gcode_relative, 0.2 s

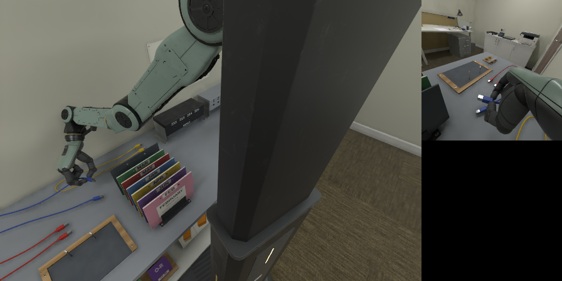R 413 392 894, -37 -20 -91, -53 85 3, 0, tips 22 43 128, 24 69 131, 8 54 75, -14 52 67. Base. Camera -260 237 1552, 63 -39 -67, -53 -85 0

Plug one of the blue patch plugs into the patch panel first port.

G91 G1 X0.0 Y0.2 Z9.7 A0.0 B0.0 C0.0 S0.1
